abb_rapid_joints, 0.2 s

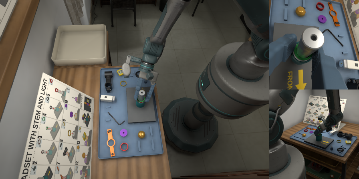R joints -6 46 120 91 45 10, 501 228 92, 9 72 -69, 99 -2 11, 36. Torso joints 263. Camera 464 571 801, 8 -48 -88, -98 -22 3
MoveAbsJ [-6.4,46.5,120.0,90.6,44.5,9.7], vmax, fine, tool0;
g_MoveTo 35.6;
Set_torso [263.2];

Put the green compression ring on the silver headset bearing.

MoveAbsJ [-6.8,46.2,121.7,95.6,43.5,6.9], vmax, fine, tool0;
g_MoveTo 24.2;
